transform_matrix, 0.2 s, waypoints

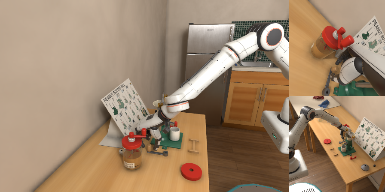R 744 233 41, -2 -18 -98, 100 -9 -1, 23, tips 21 35 177, 22 98 178, 9 61 105, -14 58 93, -30 56 84. Base. Camera 545 945 568, 28 -90 -34, -96 -29 -1
matrix: 0.087 0.996 -0.022 0.744 0.979 -0.090 -0.182 0.233 -0.184 -0.006 -0.983 0.041; gripper: 0.023; thumb: 0.021 0.035 0.177; index: 0.022 0.098 0.178; middle: 0.009 0.061 0.105; ring: -0.014 0.058 0.093; little: -0.030 0.056 0.084
base: 0.000 0.000 0.000

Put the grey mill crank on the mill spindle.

gripper: 0.014; thumb: 0.021 0.041 0.177; index: 0.022 0.092 0.178
